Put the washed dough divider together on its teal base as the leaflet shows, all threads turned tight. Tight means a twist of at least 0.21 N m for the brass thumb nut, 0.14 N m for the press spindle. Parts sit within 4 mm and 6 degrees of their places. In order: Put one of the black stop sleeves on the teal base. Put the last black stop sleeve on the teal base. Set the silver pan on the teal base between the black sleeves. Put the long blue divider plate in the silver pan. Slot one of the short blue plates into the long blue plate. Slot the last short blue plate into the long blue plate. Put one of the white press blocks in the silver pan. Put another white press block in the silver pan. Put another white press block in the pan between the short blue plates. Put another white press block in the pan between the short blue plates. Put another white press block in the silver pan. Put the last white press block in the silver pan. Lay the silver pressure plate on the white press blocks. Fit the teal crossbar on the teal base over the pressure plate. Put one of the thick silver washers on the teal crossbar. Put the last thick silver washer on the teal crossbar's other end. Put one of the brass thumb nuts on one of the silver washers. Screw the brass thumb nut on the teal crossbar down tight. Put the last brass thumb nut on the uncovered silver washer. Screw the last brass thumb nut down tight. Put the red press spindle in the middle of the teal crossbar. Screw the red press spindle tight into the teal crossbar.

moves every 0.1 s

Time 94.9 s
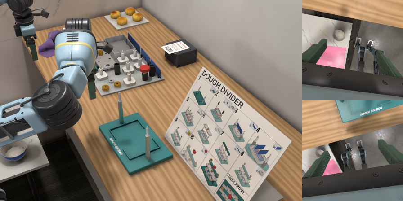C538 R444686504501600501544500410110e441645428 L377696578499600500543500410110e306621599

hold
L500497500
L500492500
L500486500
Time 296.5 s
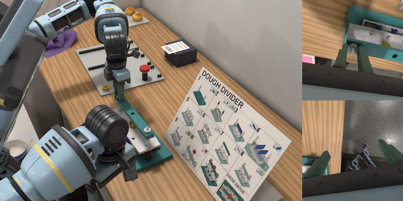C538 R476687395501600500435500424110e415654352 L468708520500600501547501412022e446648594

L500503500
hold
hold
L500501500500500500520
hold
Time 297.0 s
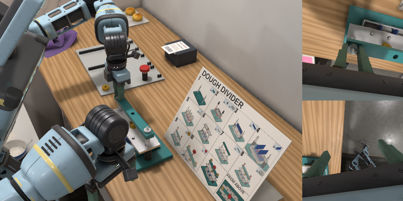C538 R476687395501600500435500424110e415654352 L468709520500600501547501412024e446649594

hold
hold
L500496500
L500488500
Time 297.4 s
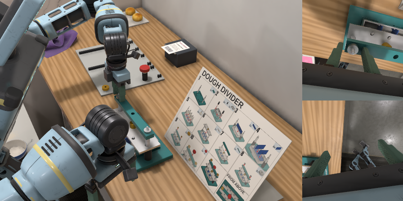C538 R476687395501600500435500424110e415654352 L468708520500600501547501412042e446648594

L499479502e495487501
L498472505
L496477513500499500500
L492494523500497500500
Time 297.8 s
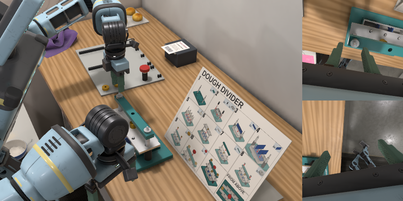C538 R476687395501600500435500424110e415654352 L467699523500600501548501412042e443644596

L488511533500496500500
L486522539500496500500
L485527542500496500500
L485529543500496501500e468519535
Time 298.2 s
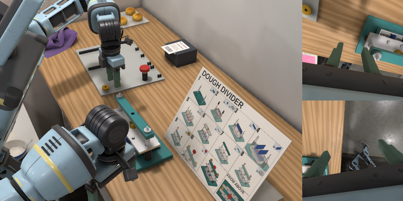C538 R476687395501600500435500424110e415654352 L461706539500600501553500415042e433651610

L485529543501496501500
L485528543501496500500
L485528542500495500500
L484529543500495500500
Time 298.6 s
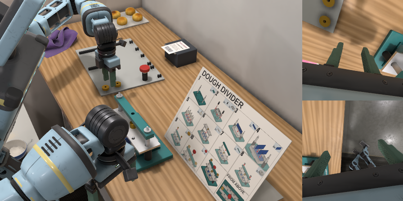C538 R476687395501600500435500424110e415654352 L456717555500600501558501418042e416660624

L485528542500496500500
L486527540500496500500
L489522532501497500500
L492516523501498500500
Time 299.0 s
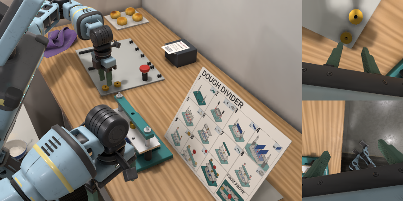C538 R476687395501600500435500424110e415654352 L449730573500600500563500422042e398668631

L495509513
hold
hold
hold
